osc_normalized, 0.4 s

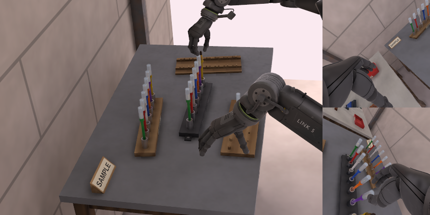R 542 -252 1003, 2 2 -100, 67 74 3, 25, tips 12 21 104, 20 58 105, 6 58 105, -9 34 54, -18 33 49. L 364 437 1117, 0 0 -100, -100 0 0, 81, tips 13 10 103, 18 -89 104, 3 -90 105, -11 -90 102, -24 -88 86. Base. Camera 217 1435 1929, 23 -80 -56, -97 -22 -9

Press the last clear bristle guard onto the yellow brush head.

[-0.409, 0.136, -0.304, -0.018, 0.015, -0.185, 0.38, 0.000, 0.000, 0.000, 0.000, 0.000, 0.000, 0.000, 0.000, 0.000, 0.000, 0.000, 0.007, 0.004, 0.000, 0.008, 0.000, 0.000, 0.000, 0.000, 0.000, 0.000, -1.00, 0.000, 0.000, 0.000, 0.000, 0.000, 0.000, 0.000, 0.000, 0.000, 0.000, 0.000, 0.000, 0.000, 0.000, 0.000, 0.000, 0.000, 0.000]
